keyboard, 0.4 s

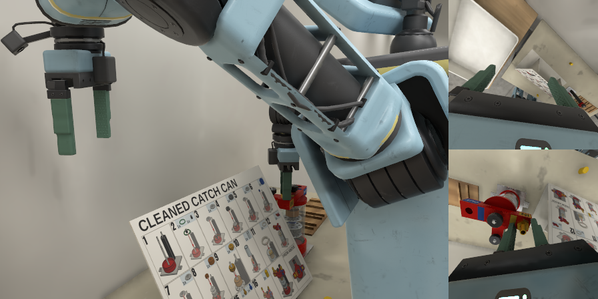R 151 328 973, 0 100 0, -2 0 -100, 32. L -200 104 569, 0 100 0, 10 0 99, 110. Base. Camera 515, 0 21 98, 100 2 0

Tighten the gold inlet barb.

R> f1 w1 e47 x15
